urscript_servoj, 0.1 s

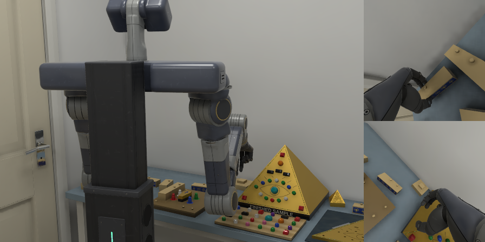R joints 30 11 -24 120 7 -93 -2, 442 -227 931, 0 0 -100, 100 0 0, 40, tips 15 19 125, 23 74 125, 7 74 125, -10 40 66, -21 39 60. L joints 16 25 -5 77 -37 -94 52, 467 418 828, -24 8 -97, -28 -96 0, 30, tips 15 -25 124, 23 -69 126, 6 -70 125, -10 -40 63, -21 -39 57. Torso joints 607. Base. Camera -1164 -520 1423, 94 30 -18, 30 -95 -2
servoj([0.5225, 0.1902, -0.4253, 2.1017, 0.1281, -1.6254, -0.0266]) # right
rq_move(149) # right
set_thumb([0.015, 0.019, 0.125]) # right
set_index([0.023, 0.074, 0.125]) # right
set_middle([0.007, 0.074, 0.125]) # right
set_ring([-0.010, 0.040, 0.066]) # right
set_little([-0.021, 0.039, 0.060]) # right
servoj([0.2775, 0.4436, -0.0819, 1.3459, -0.6476, -1.6373, 0.9001]) # left
rq_move(176) # left
set_thumb([0.015, -0.025, 0.124]) # left
set_index([0.023, -0.069, 0.126]) # left
set_middle([0.006, -0.070, 0.125]) # left
set_ring([-0.010, -0.040, 0.063]) # left
set_little([-0.021, -0.039, 0.057]) # left
set_torso([0.607])
set_base([0.000, 0.000, 0.0000])

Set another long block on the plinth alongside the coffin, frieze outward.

set_middle([0.007, 0.074, 0.126]) # right
set_little([-0.022, 0.039, 0.059]) # right
servoj([0.2776, 0.4524, -0.0811, 1.3657, -0.6487, -1.6592, 0.8820]) # left
rq_move(216) # left
set_thumb([0.017, -0.052, 0.115]) # left
set_index([0.022, -0.053, 0.121]) # left
set_middle([0.006, -0.056, 0.120]) # left
set_ring([-0.010, -0.040, 0.060]) # left
set_little([-0.020, -0.040, 0.055]) # left
